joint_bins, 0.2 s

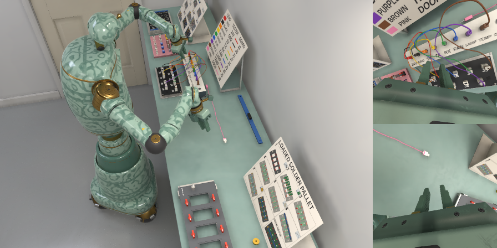R joints 70 55 -63 113 100 -122 57, 497 -305 171, 28 -18 -94, 54 -78 31, 26. L joints 97 59 -97 114 98 -101 53, 496 313 171, 30 19 -94, -54 -78 -33, 22. Torso joints 342. Base. Camera 263 -1448 1448, 8 68 -73, 98 -17 -5

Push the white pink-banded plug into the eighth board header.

128 129 128 129 128 128 129 60 128 129 128 129 128 128 129 51 128 145 114 128
